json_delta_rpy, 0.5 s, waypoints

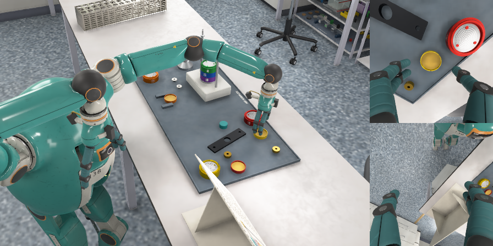R 319 -192 367, 0 0 -100, 1 100 0, 126, tips 0 -75 146, 12 74 147, -12 74 147. L 562 487 67, -1 -1 -100, 4 100 -1, 83, tips 0 51 145, 12 -49 146, -12 -50 146. Base. Camera 805 -742 1108, -32 69 -65, 90 44 1

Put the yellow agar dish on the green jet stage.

{"right": {"position": {"x": 0.0, "y": 0.2, "z": 0.0}}, "left": {"position": {"x": 0.1, "y": -0.8, "z": -38.3}, "rotation": {"roll": 0.4, "pitch": -0.8, "yaw": 0.0}, "grip": 0.58, "thumb": {"thumb_x": 0.0, "thumb_y": -5.5, "thumb_z": 0.0}, "index": {"index_x": 0.0, "index_y": 5.0, "index_z": 0.0}, "middle": {"middle_x": 0.0, "middle_y": 5.0, "middle_z": 0.0}}, "base": {"forward": -0.1, "left": 0.1, "turn_left": 0.0}}
